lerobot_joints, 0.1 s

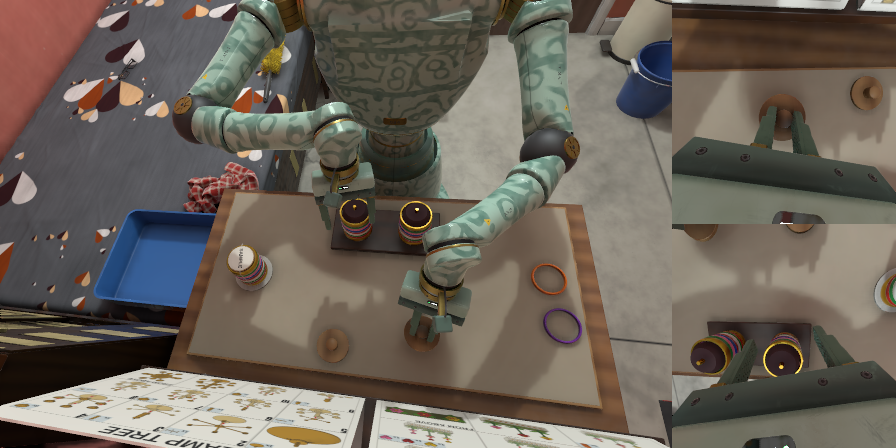R joints 89 29 -79 115 104 -114 -73, 489 -74 143, 26 7 -96, 23 -97 0, 79. L joints 72 12 -55 69 69 -95 -123, 683 81 80, 43 -11 -90, -25 -97 0, 22. Torso joints 244. Base. Camera 829 23 785, -45 -17 -88, -13 98 -12
{"right_j1.pos": 89.0, "right_j2.pos": 29.1, "right_j3.pos": -78.9, "right_j4.pos": 114.7, "right_j5.pos": 104.5, "right_j6.pos": -114.2, "right_j7.pos": -73.5, "right_grip.pos": 71, "left_j1.pos": 72.5, "left_j2.pos": 12.4, "left_j3.pos": -55.3, "left_j4.pos": 69.2, "left_j5.pos": 68.6, "left_j6.pos": -94.7, "left_j7.pos": -122.6, "left_grip.pos": 20, "t1.pos": 244.1, "forward.pos": 0.0, "left.pos": 0.0, "turn_left.pos": 0.0}

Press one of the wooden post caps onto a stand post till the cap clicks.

{"right_j1.pos": 85.2, "right_j2.pos": 27.6, "right_j3.pos": -75.4, "right_j4.pos": 104.6, "right_j5.pos": 97.2, "right_j6.pos": -110.1, "right_j7.pos": -86.4, "right_grip.pos": 71, "left_j1.pos": 70.1, "left_j2.pos": 17.3, "left_j3.pos": -55.5, "left_j4.pos": 86.0, "left_j5.pos": 74.8, "left_j6.pos": -107.2, "left_j7.pos": -108.7, "left_grip.pos": 11, "t1.pos": 244.0, "forward.pos": 0.1, "left.pos": 0.2, "turn_left.pos": 0.0}
